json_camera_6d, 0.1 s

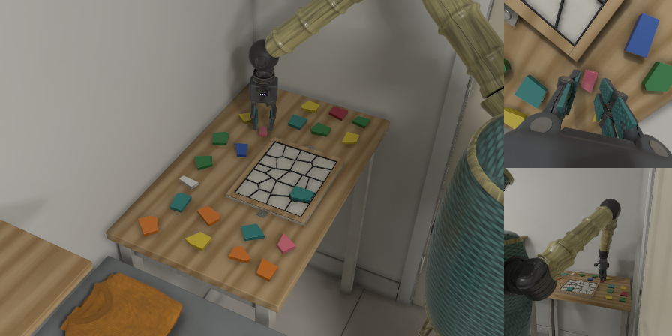R 35 -143 1870, 1 75 66, -100 -5 7, 35. Base. Camera 1173, -1 -75 -66
{"arm": {"position": [0.035, -0.143, 1.870], "rotation": [-0.085, 0.660, -0.746, -0.996, -0.052, 0.068], "gripper": 0.035}, "base": [0.000, 0.000, 0.000]}

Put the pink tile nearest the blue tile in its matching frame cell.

{"arm": {"position": [0.036, -0.135, 1.878], "rotation": [-0.076, 0.660, -0.747, -0.997, -0.045, 0.062], "gripper": 0.035}, "base": [0.000, 0.000, 0.000]}
